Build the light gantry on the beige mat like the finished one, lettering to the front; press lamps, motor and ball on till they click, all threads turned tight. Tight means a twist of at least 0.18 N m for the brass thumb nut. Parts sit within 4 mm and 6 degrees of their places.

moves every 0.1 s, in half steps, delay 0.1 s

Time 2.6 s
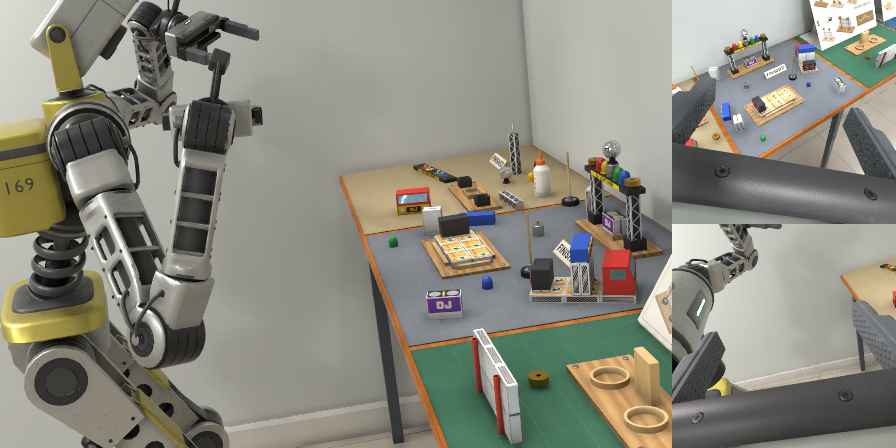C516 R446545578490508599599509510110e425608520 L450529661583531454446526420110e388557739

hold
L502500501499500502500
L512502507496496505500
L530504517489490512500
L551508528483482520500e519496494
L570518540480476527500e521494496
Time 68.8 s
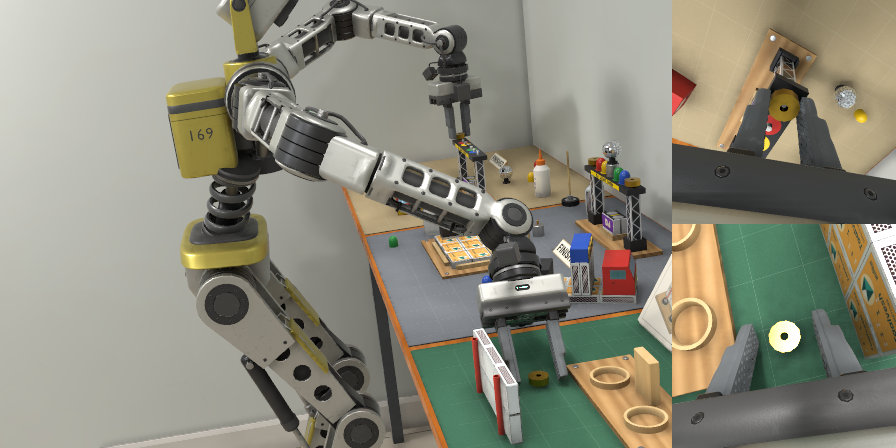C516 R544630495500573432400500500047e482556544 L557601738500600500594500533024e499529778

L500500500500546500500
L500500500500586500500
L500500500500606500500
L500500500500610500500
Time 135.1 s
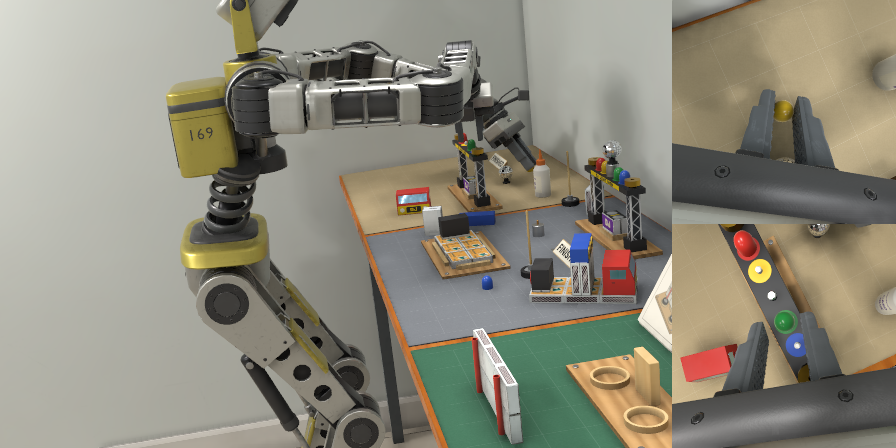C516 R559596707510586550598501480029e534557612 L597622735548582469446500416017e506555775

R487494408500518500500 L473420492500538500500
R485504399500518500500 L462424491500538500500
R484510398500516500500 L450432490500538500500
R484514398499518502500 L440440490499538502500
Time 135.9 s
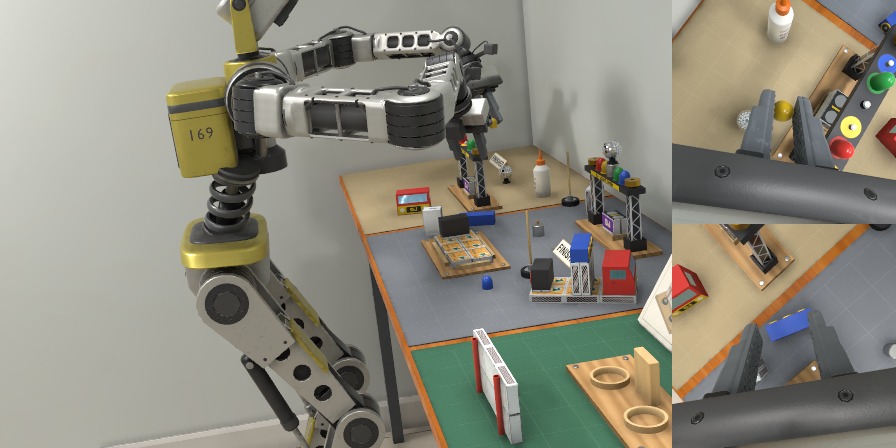C516 R554597668523586547590500456040e521557573 L577595731526582449410500455017e495547785

R484520398499518502500 L421486489499538502500e470500520
R484520398499518502500 L439500492500538500500
R485520399500518500500 L462510494500534500500
R485522399500518500500 L482512497500522503500
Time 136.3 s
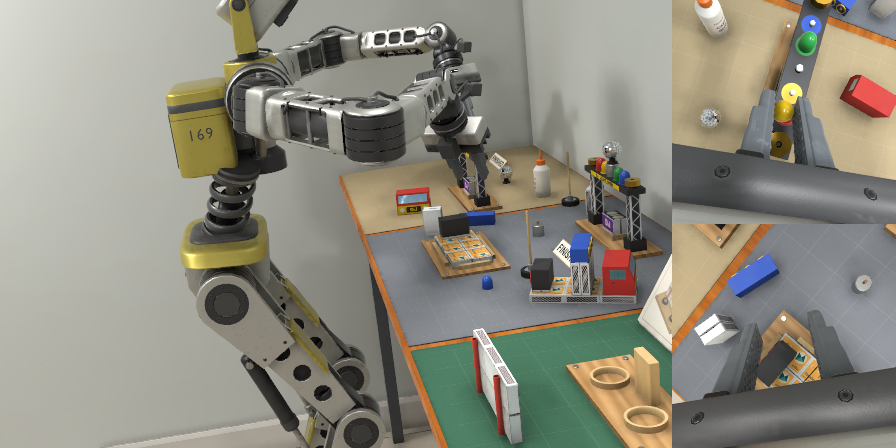C516 R550602643529586543582500443040e505557556 L559592729509582443401501486017e489547790

R485520399500518500500
R485522399499518502500
R484522398499518502500 L500502500
R484524398500518500500 L500502500
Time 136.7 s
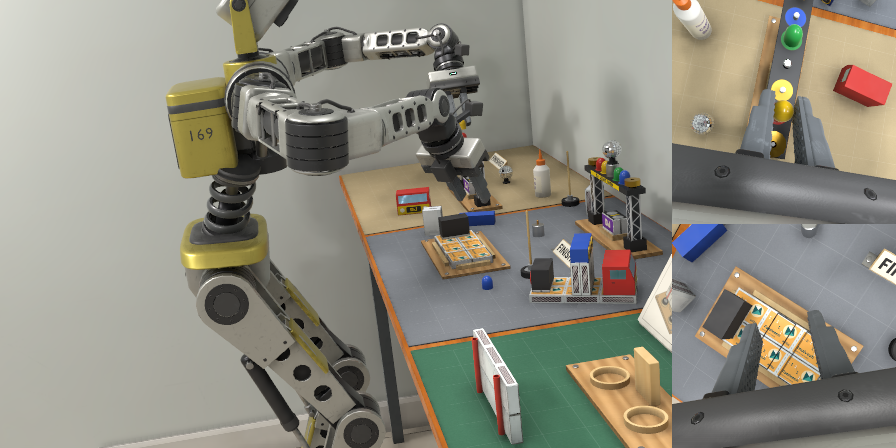C516 R547605623534586539575500433040e484555545 L558593728504582443400500492017e490548789

R485524399498518499500
R485526399497518500500
R485528399499518502500
R485528406500518500500e438484499
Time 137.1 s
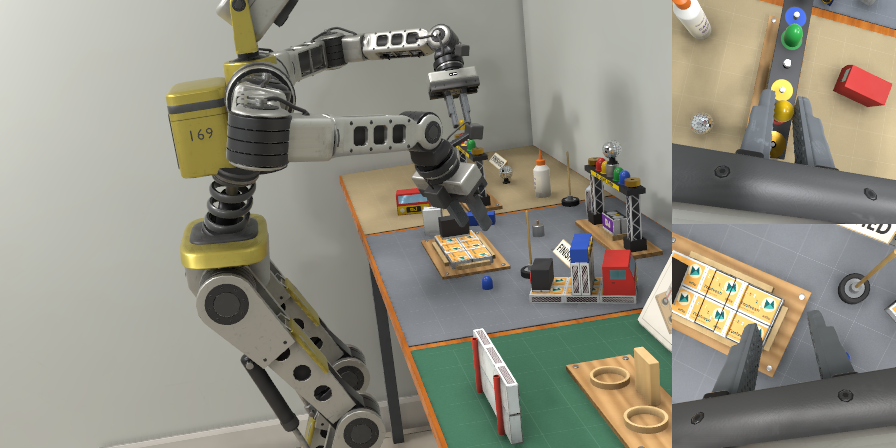C516 R543612598540586532563500423040e465550541 L558593728504582443400500492017e490548789

R488528416500518500500e452490501
R491524441500516500500
R495520466500512500500
R498512486
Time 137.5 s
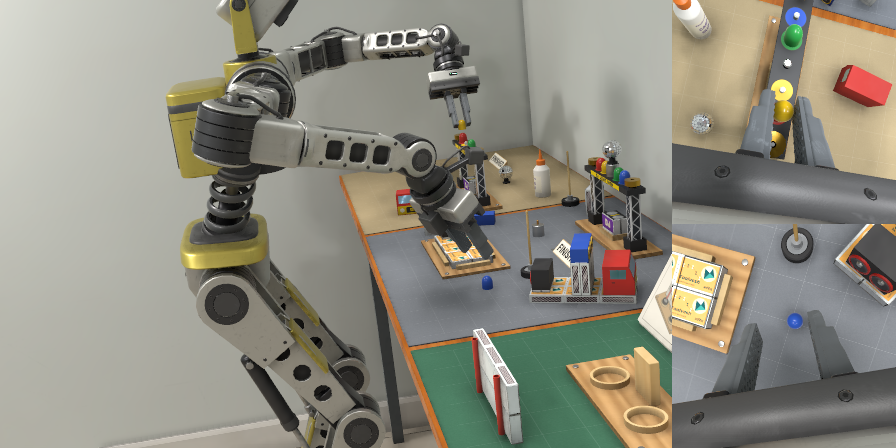C516 R541617583544586528554500416040e454547541 L558593728504582443400500492017e490548789

hold
hold
R503508502502500497500 L500502490
R506518502505500494500 L501504478
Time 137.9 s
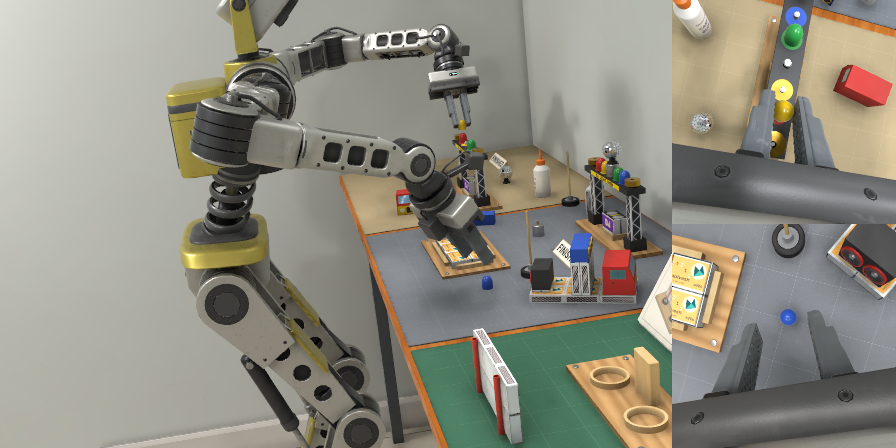C516 R541618582544585527552500415040e454546541 L558593728504582443400500492017e490548789

R509530502503500492500 L502512471
R512538504503500492500 L502520471
R512538507 L500526483
R512534507501500498500 L502524494
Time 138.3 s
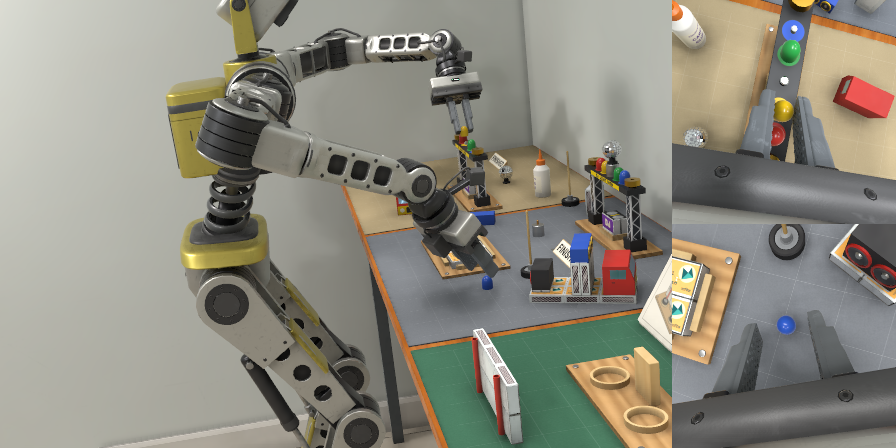C516 R543625583548582530552500415040e456547541 L558597722504582443400499492017e492549788

R510526507 L500522500
R506520505 L500518500
L500510500
hold
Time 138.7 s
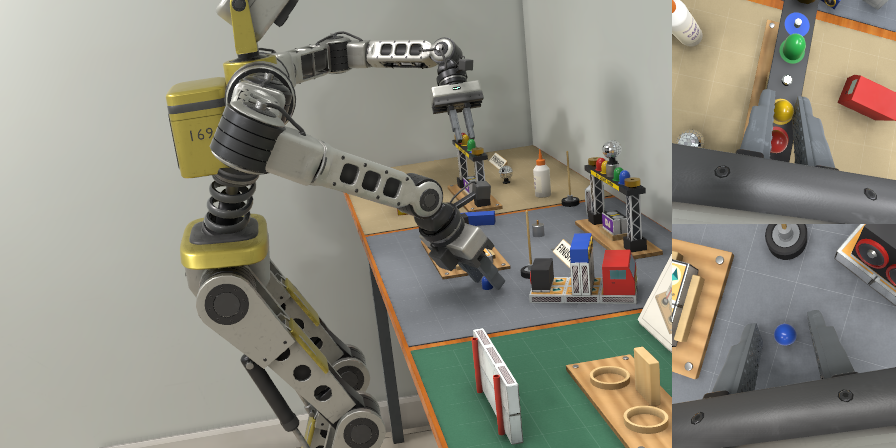C516 R545631584549582530552500415040e461549541 L559601722504582443400500492017e493550787

hold
R502500501500500500474 L500504500500500500512
hold
hold
hold
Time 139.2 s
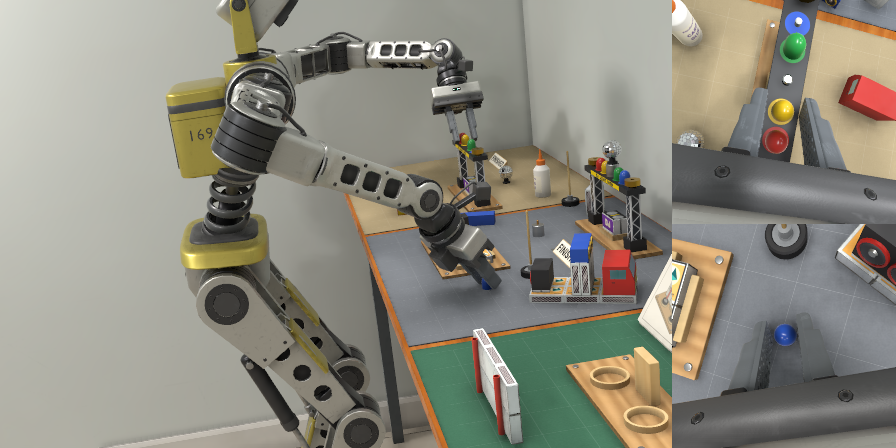C516 R545631584549582530552500415017e461549541 L559601722504582443400500492029e493551787

hold
hold
R500486500500500500497 L499490504
R500470500 L500478510500498500500
R502444511500494500500 L507464518500490500500
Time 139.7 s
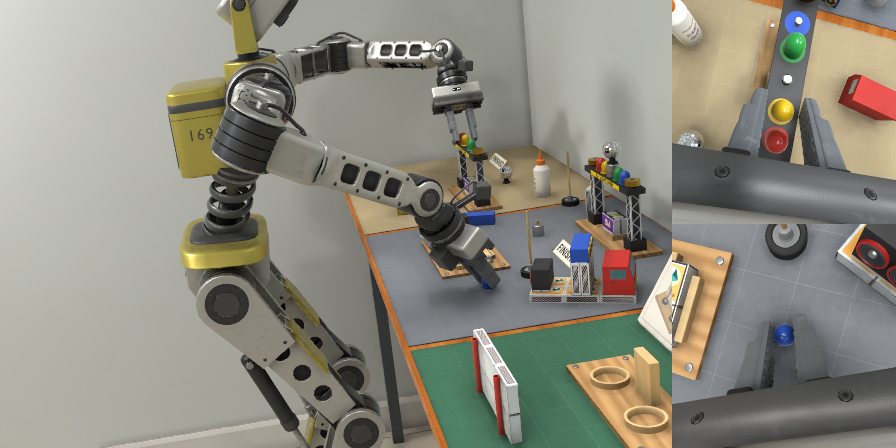C516 R545629584549582530552500415017e461549541 L559600722504582443400500492029e492550787

R505426526500488500500 L516454525500480500521
R508424553500482500500 L536460532500476500500
R511434576500476500500 L555472533500474500500e512482491
R513450592500474500500 L565484533500474500500
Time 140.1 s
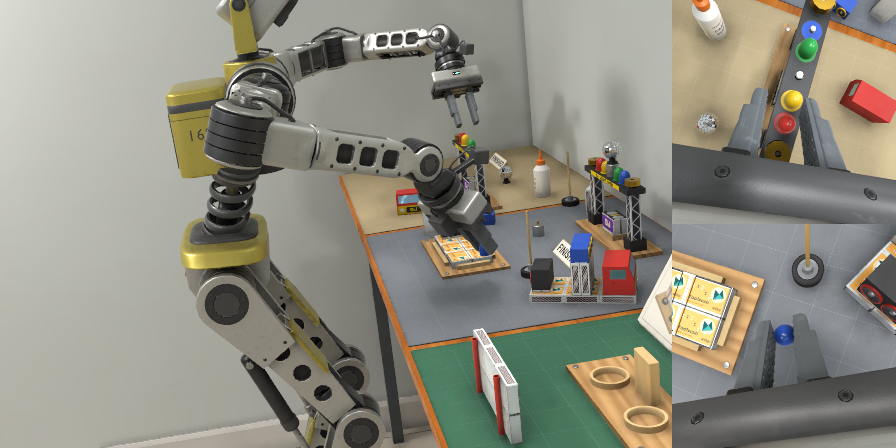C516 R546615590546582534559500419017e459548541 L562592728512582444402500480029e491548789

R514462598500474500497 L568488533500476500500
R515470604500474500500 L566496532500476500500
R517474605500472500500 L561504528501474498500
R515478604502472501500 L547510520501474498500
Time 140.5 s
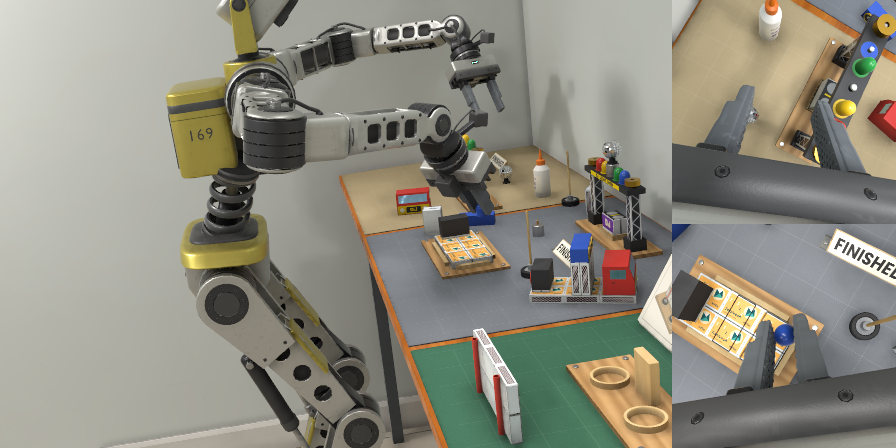C516 R549606611539582542574500432017e473552542 L577589735521582447407499462050e496546785

R515478604503474500500e593508532 L529512512500476500500
R514480605501474498500e593506539 L511508506500486500500
R515478604500474500500e593506547
R515480604500474500500
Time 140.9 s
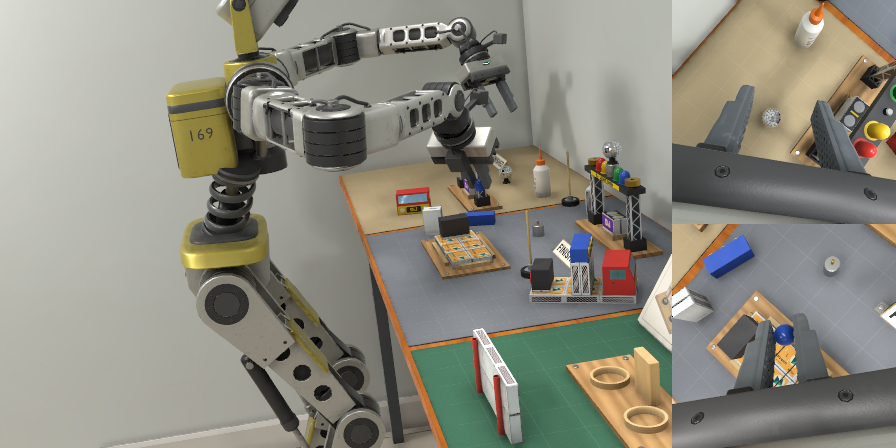C516 R552601634530582549586500449017e493555549 L584591738530582451415500448050e498546783

R515480604500474500500
R515478604500474500500
R515478604501474498500
R515478604501474498500
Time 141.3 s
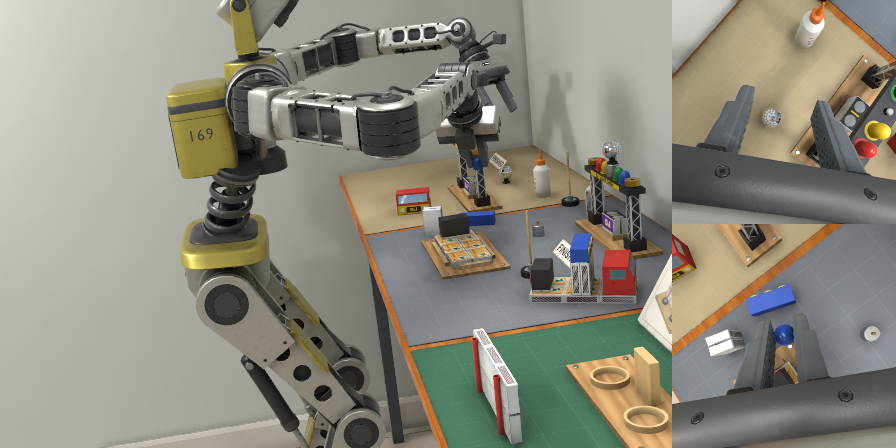C516 R555597657519582554594500467017e512556563 L584591738530582451415500448050e497546783

R513480602500474500500
R513482602500474500500
R515484604501474498500e547492595
R514490598501474498500e538492596
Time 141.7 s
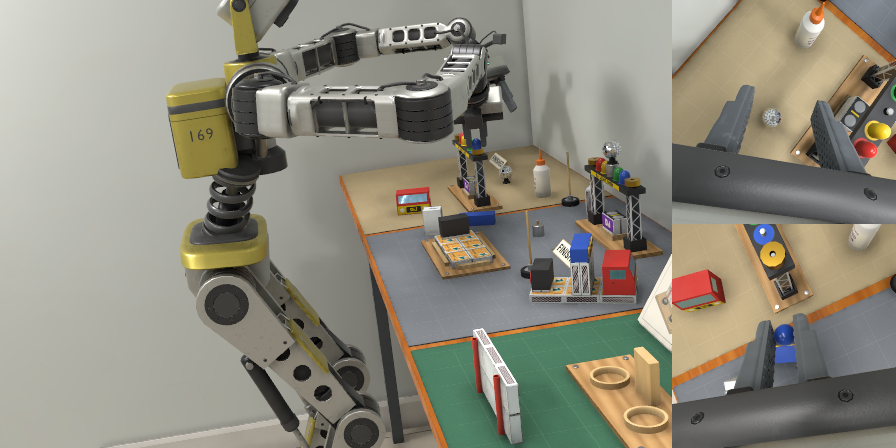C516 R558593679508582556599500486017e526556582 L584591738530582451415500448050e497546783

R511498588500476500500
R507508560500480500500
R503514532501486498500
R502510511501492498500
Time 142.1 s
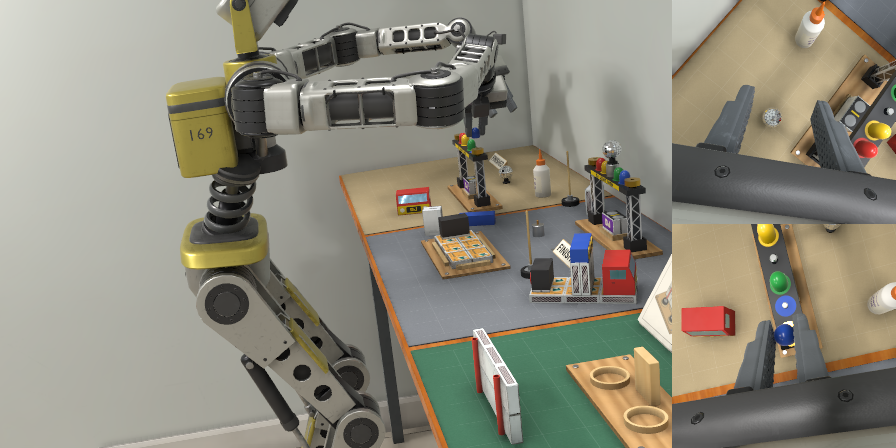C516 R560592698497582557600500505017e533555601 L584591738530582451415500448050e497546783

L500500500
hold
hold
R500502510
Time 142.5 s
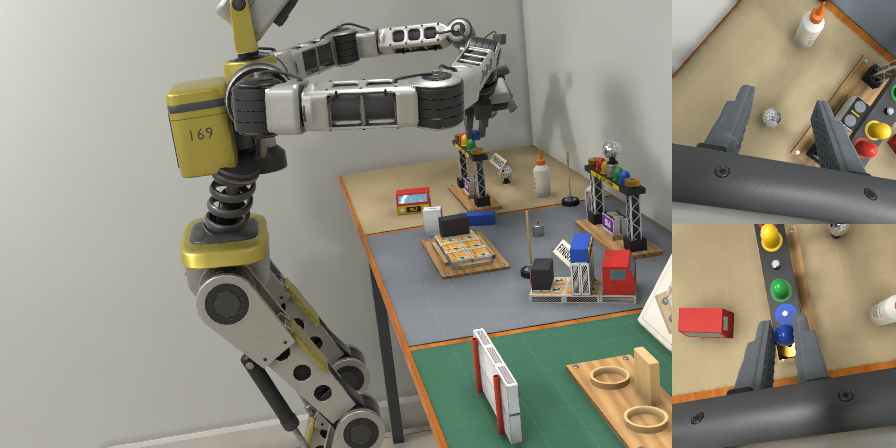C516 R561593699496582557600500508017e533556603 L584591738530582451415500448050e497546783

R499506522
R497514530
R498520529
R498524516
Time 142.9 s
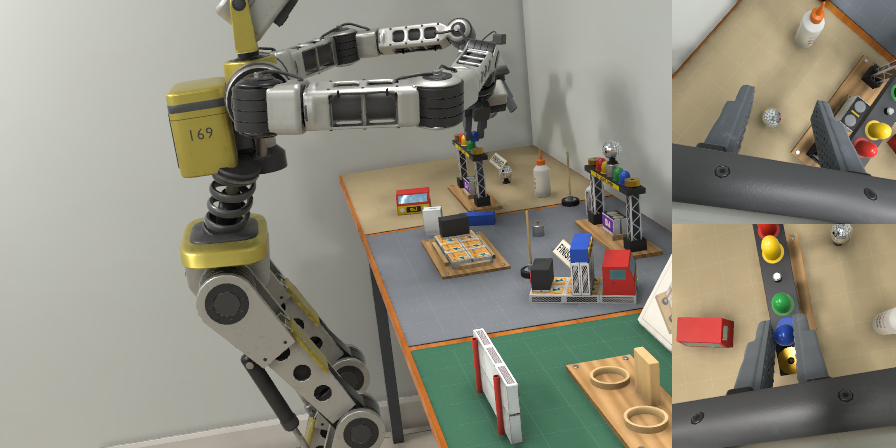C516 R560595704496582557600500508017e533557607 L584591738530582451415500448050e497546783

R499524504
R500522500
R500518500502500501500
R500512500
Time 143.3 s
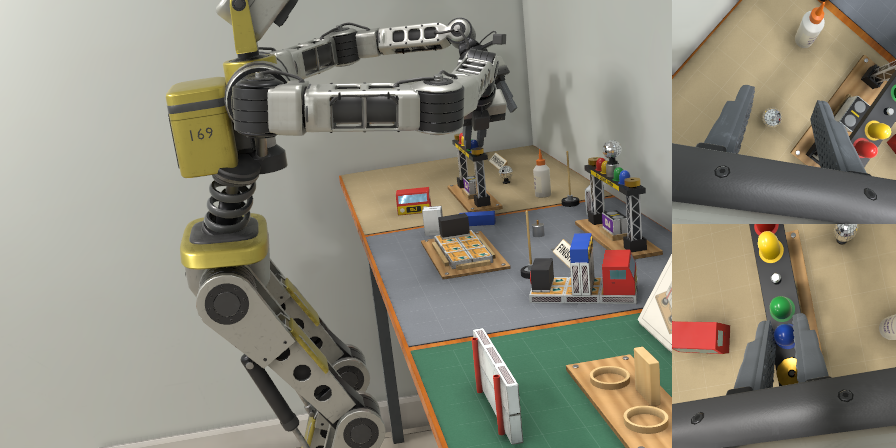C516 R560600705496582557600500508017e533559608 L584591738530582451415500448050e497546783

hold
hold
R500504500497500500512
hold
R500502500500500500500
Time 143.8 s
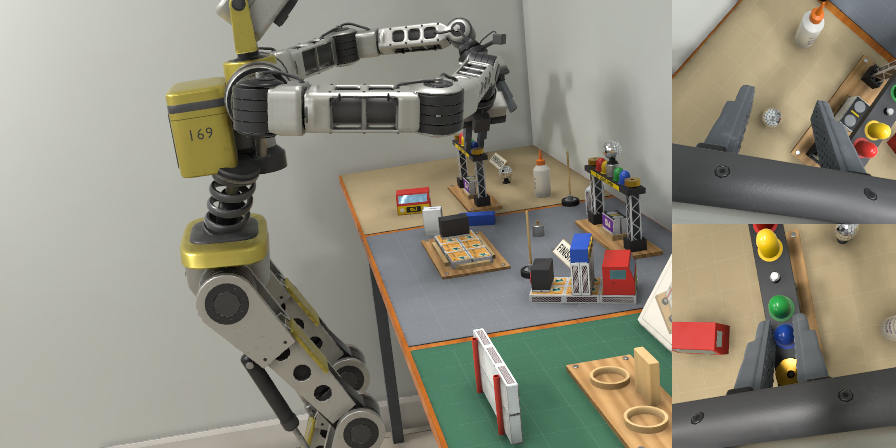C516 R560601705495582557600500508025e533560608 L584591738530582451415500448050e497546783

hold
R501496498
R501488496
R501476488 L501500498500500500494
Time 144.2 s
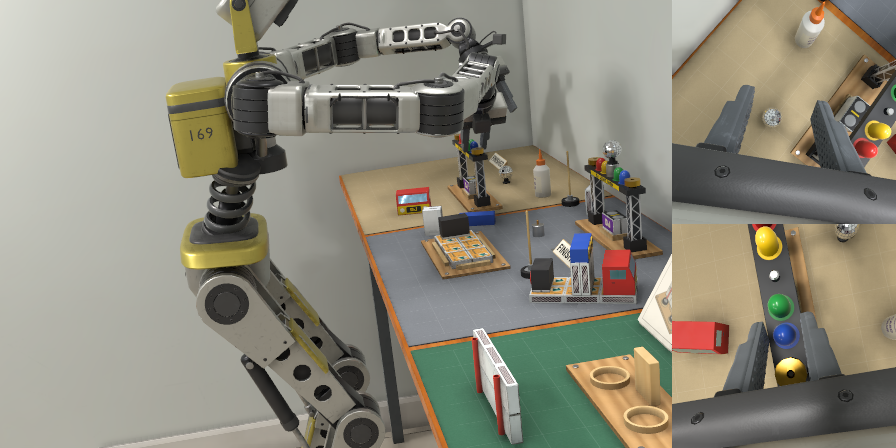C516 R560601705495582557600500508029e533560608 L584591738530582451415500448050e497546783

R503460472500504500500 L500502487
R505450454500508500540 L497506468
R507454430500514500540 L494514441
R509462414500516500524 L492518417
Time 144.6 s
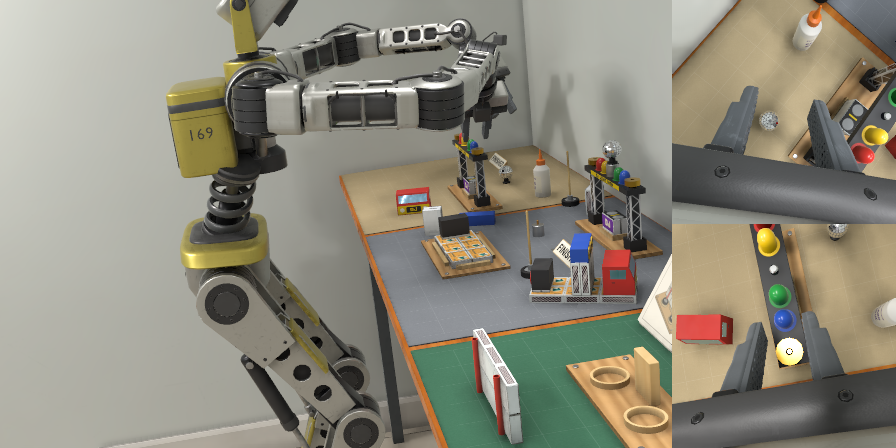C516 R561595701497582557600500506031e533557603 L584592736530582451415500448044e498546783

R510468403500518500500 L491522401
R510470400500518500500 L491522396e530494470
R510474400499518502500 L489524394e531490466
R511476401499518502500 L491522396
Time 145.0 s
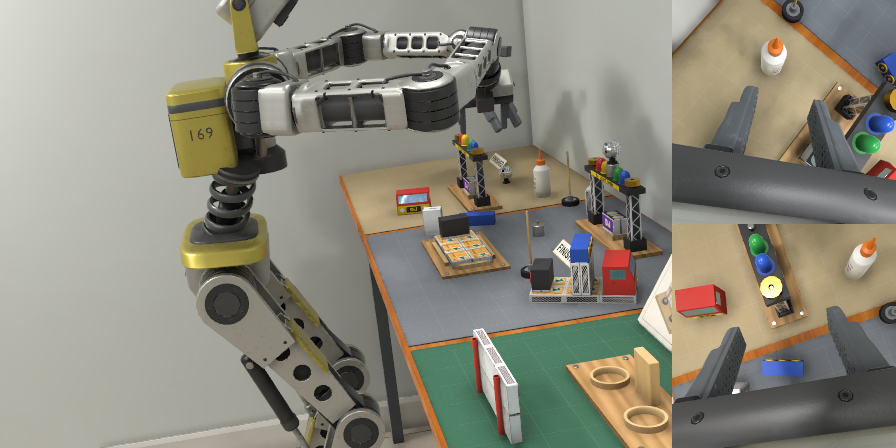C516 R563586679505582557600499492070e527553585 L582597715530582451415500448044e503546778

R511478401500518500500e457484431 L491524396
R510478400500518500500 L490522393
R510480400500518500500 L489524394
R510482400499518502500 L491526396
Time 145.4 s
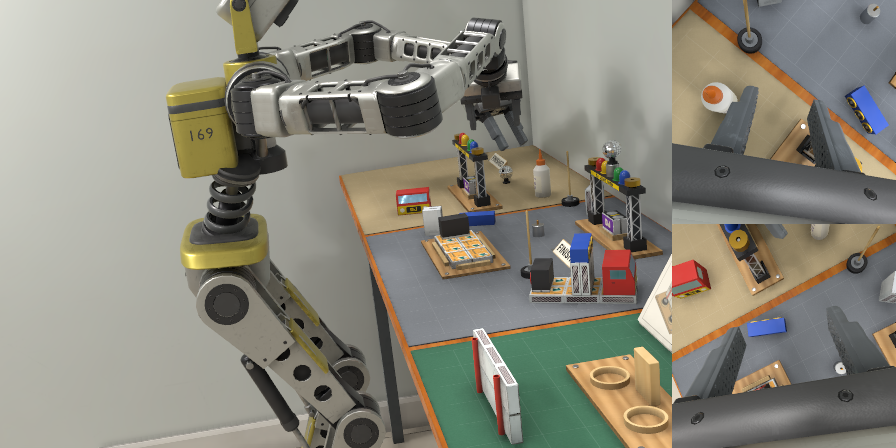C516 R565581660512582556598500479070e518551569 L580601694530582451415500448044e512544767

R511482398499518502500 L492526397
R511482398500516500500 L491526396
R511482398500518500500 L491528396
R511484398500518500500 L491530398
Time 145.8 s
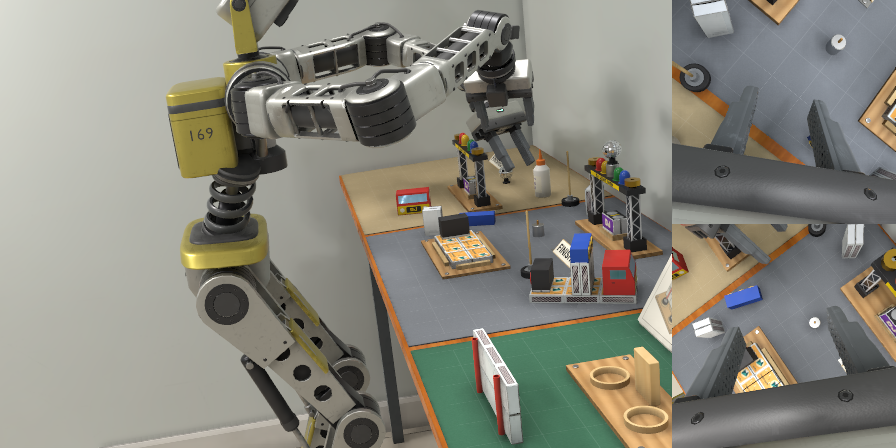C516 R568576635520582554594500465070e506550557 L578607668530582451415500448044e520545752

R511486398500518500500 L492530404
R511490398500518500500 L490530413
R512492404500518500500 L494528438
R509496414499518502500 L498522466
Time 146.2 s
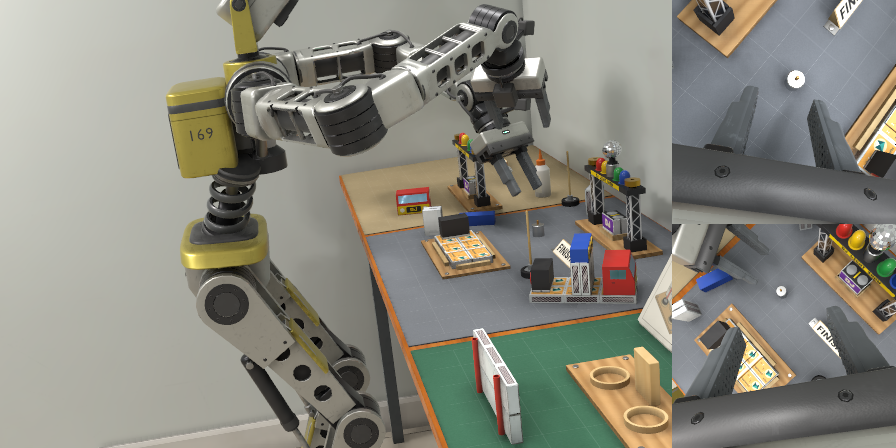C516 R570573613528582551588500452070e496550550 L576614647529582451415500448044e524549734

R505502439497514500500 L500512487
R505508464498510499500
R502506484
R501504496500502500500
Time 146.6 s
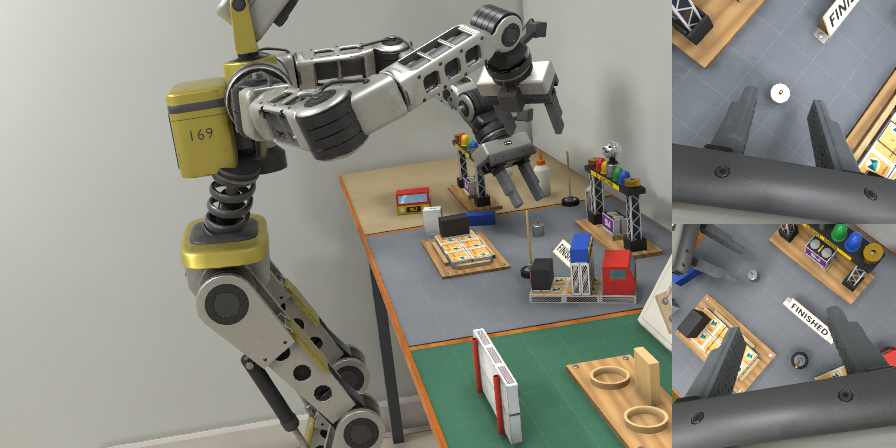C516 R571573599533582547582500443070e490550547 L575617643530582451415500448044e525551730

L500500500
hold
hold
hold
L502510497
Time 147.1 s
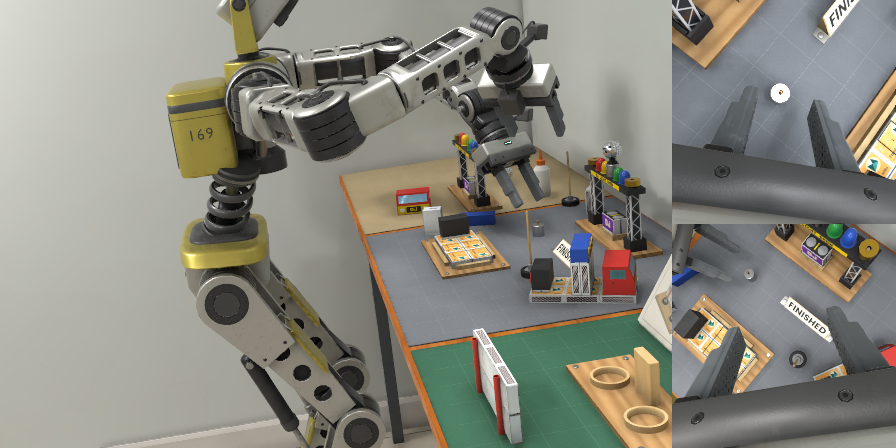C516 R571574598533582547582500442070e489550547 L575617643530582451415500448044e525551730

L505520494
L507530490
L508536489
L508538489
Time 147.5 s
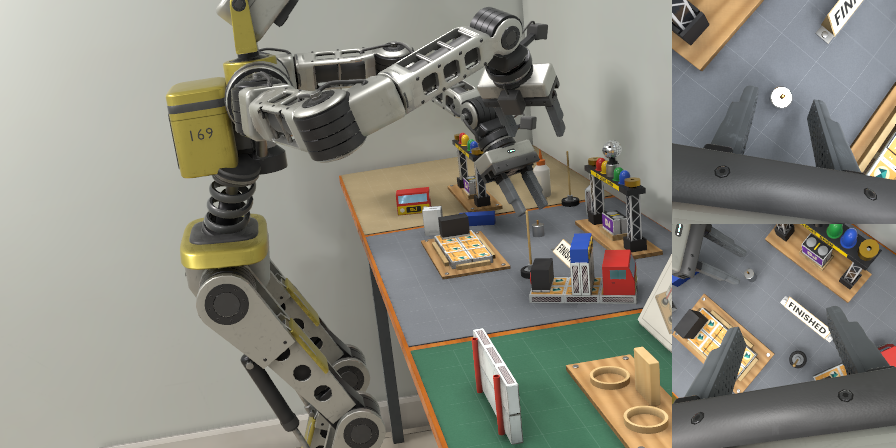C516 R571574598533582547582500443070e489550547 L576622641530582451415500448044e525554728

L508534489
L506526489
L503520492
L502510497
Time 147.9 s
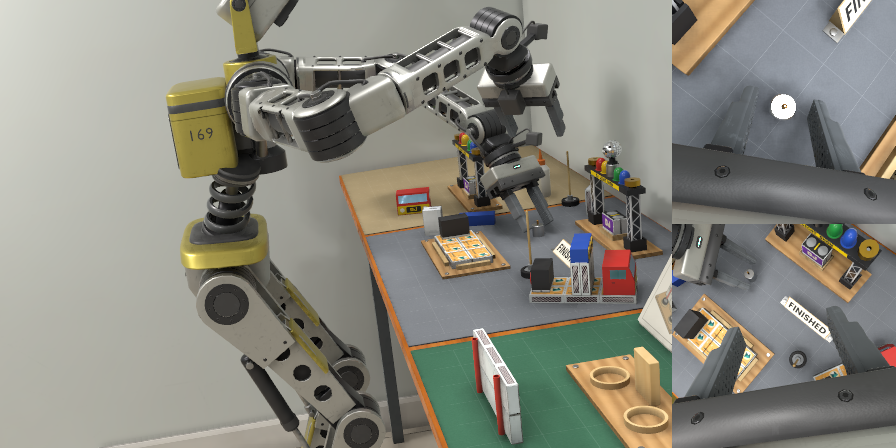C516 R571574598533582547582500443070e489550547 L578629639530582451415500448044e524560723

hold
hold
L500500500
L500500500500500500475
hold
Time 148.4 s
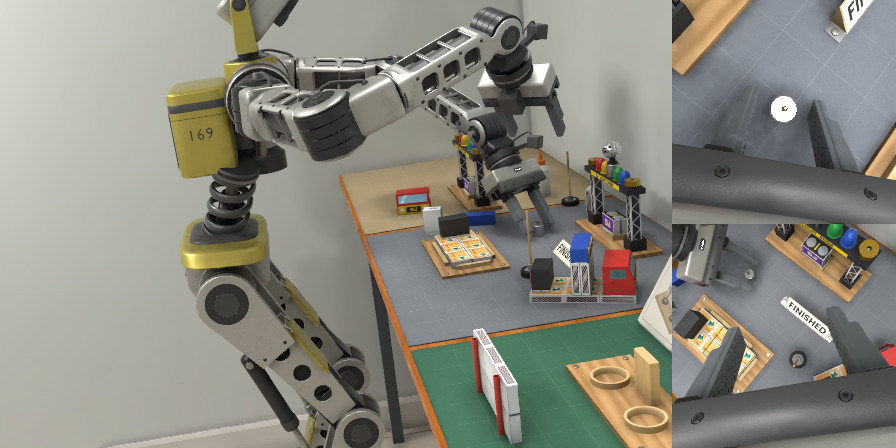C516 R571574598533582547582500443070e489550547 L578629639530582451415500448044e524561722

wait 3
L500500500500500500497
hold
hold
L500488500500500500497
L499470502
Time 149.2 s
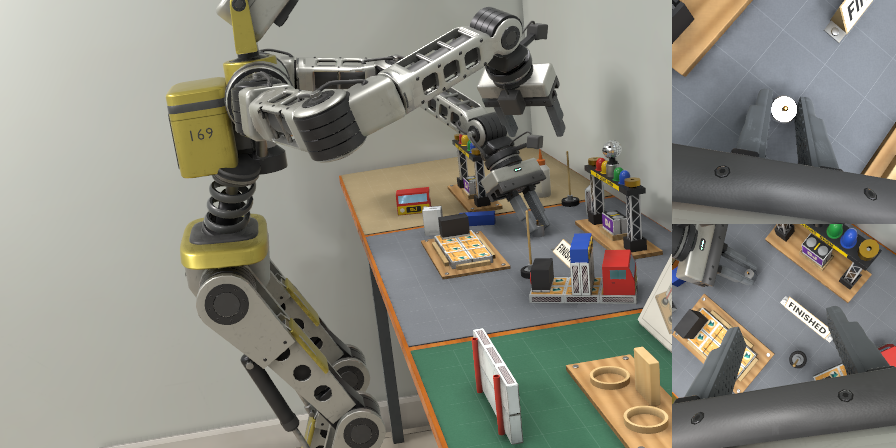C516 R571574598533582547582500443070e489550547 L578629639530582451415500448021e524561722

L494442508e504456521
L488422516500502500500e506440532
Re497496500 L478416533500504500500
L465422551500506500500
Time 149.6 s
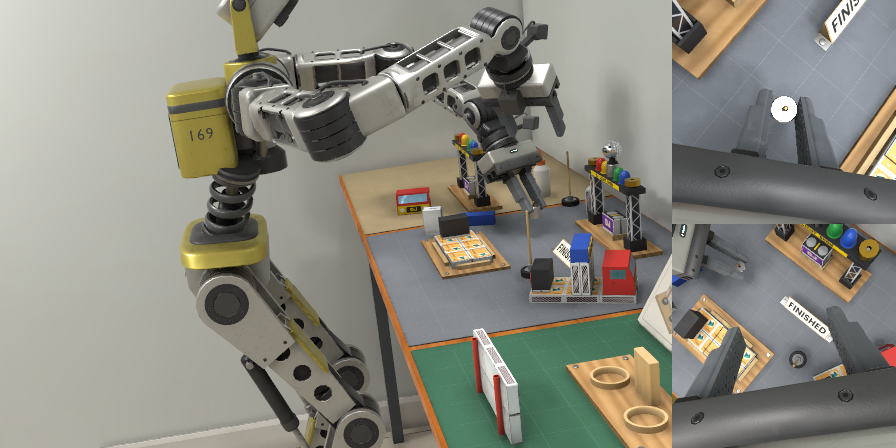C516 R571574598533582547582500443070e489551547 L577618640530582451414500448021e525552727

L460430567500506500500
L458444576500506500500
L461452583500508500500
L461458589499508502500
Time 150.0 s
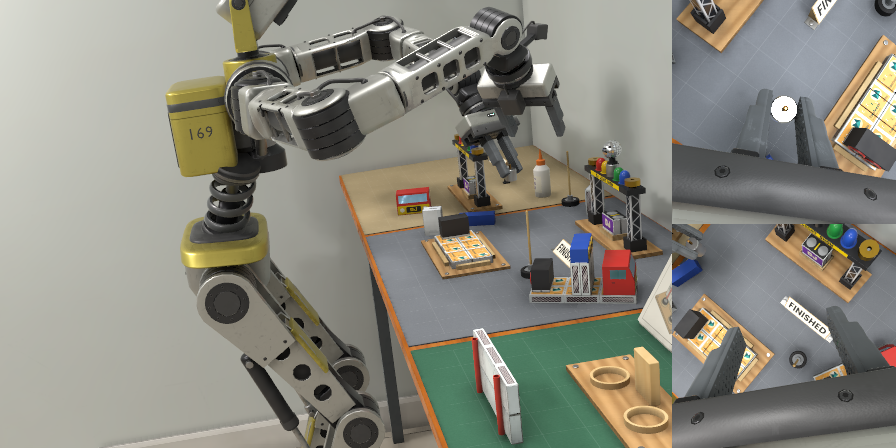C516 R571574598533582547582500443070e489550547 L569603654528582450412501452021e522540744

L465464594500506503500
L468470596502506501500
L473474600500506500500
L477478600500506500500
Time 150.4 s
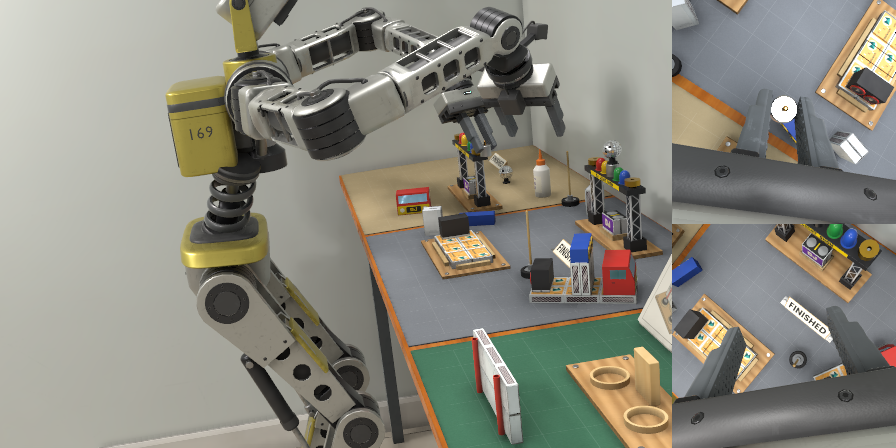C516 R571574598533582547582500443070e489550547 L562595671526582449410500455021e513536764

L483482602502508501500
L488484603500508503500
L491488606499506502500
L497494605500506500500
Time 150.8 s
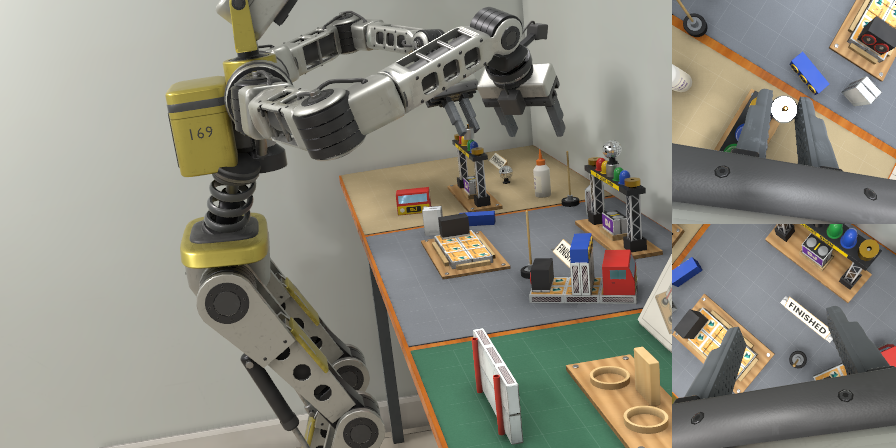C516 R571574598533582547582500443070e489550547 L557590693523582448408500460021e499539781

L503502600500506500500
L507510588502506501500
L507516560502504501500
L506518532500504500500e492500504
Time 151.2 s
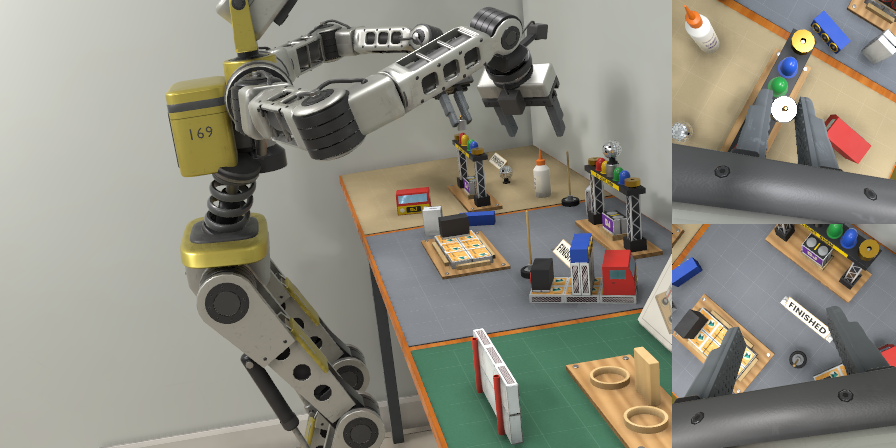C516 R571574598533582547582500443070e489550547 L557590715521582446407500464021e488543790

L503512512e496500502
hold
R500498500
L500502500
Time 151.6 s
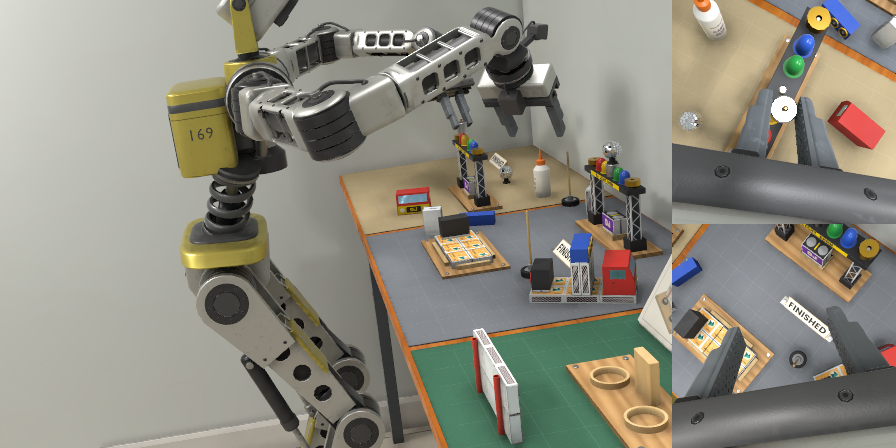C516 R571574598533582547582500443070e489550547 L558592721519582446406500466021e487544791

L501502498
L503502490
L506504479
L509512474
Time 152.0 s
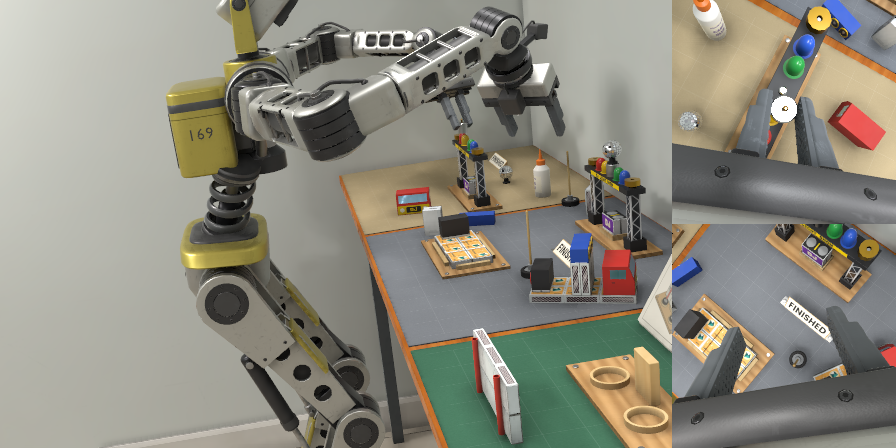C516 R571574598533582547582500443070e489550547 L558593721519582446406500466021e487544790

L509520474
L505526484
L501524496
L500522500
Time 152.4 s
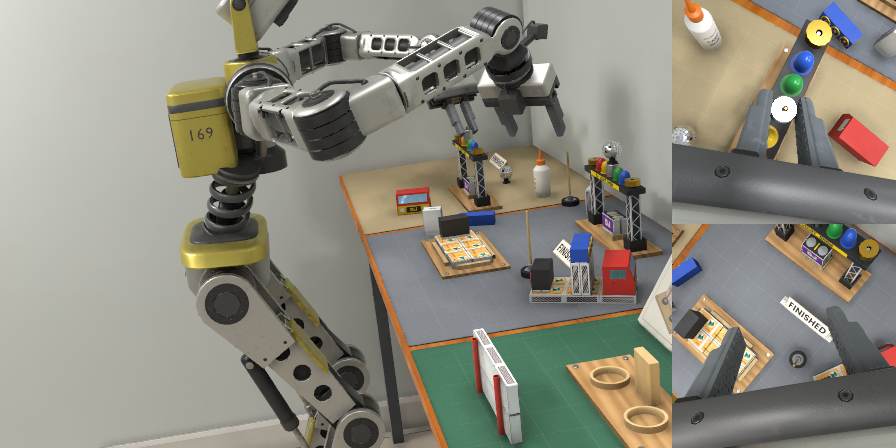C516 R571574598533582547582500443070e489550547 L559596716519582446406500466021e491545788

L500518500
L500510500
hold
L499504502502500501497
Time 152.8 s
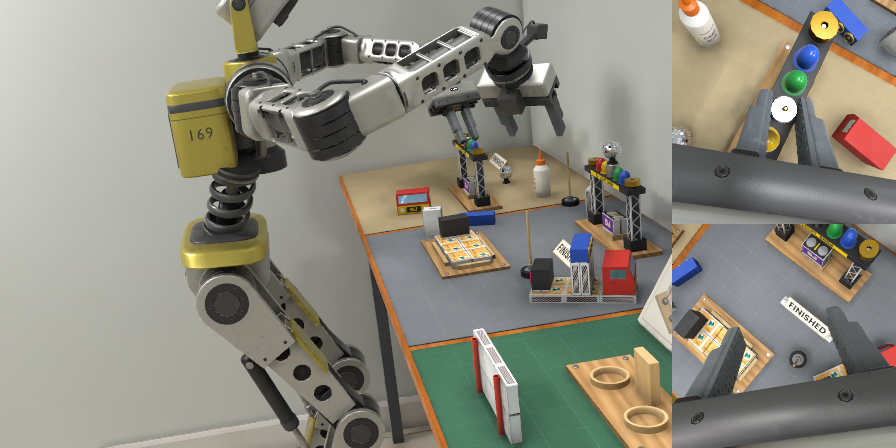C516 R571574598533582547582500443070e489550547 L560600716520582446406500466021e491546788

hold
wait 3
L500504500500500500512
hold
hold
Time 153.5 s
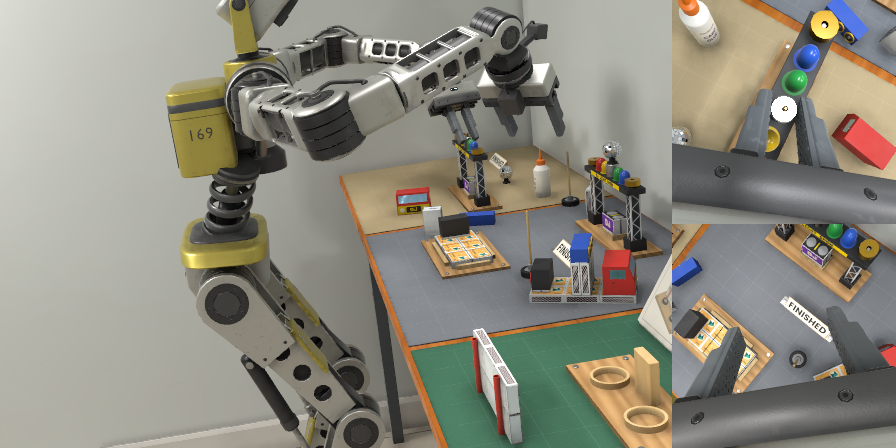C516 R571574598533582547582500443070e489550547 L559600716520582446406500466033e491546788

L500500500
L500494503
L498482506
L496472512
